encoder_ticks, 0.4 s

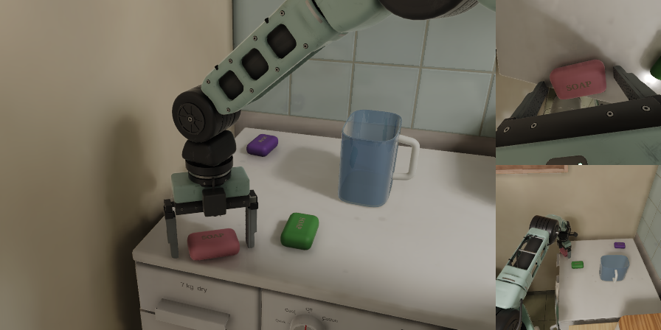R joints -44 80 6 52 -8 48 47, 674 359 17, 0 0 -100, 6 -100 0, 110. Torso joints 841. Camera 19 410 473, 89 -15 -44, -17 -99 0
1547,2961,2117,2639,1958,2595,2584,110,841

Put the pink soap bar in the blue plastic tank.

1547,2962,2117,2638,1958,2596,2583,70,841
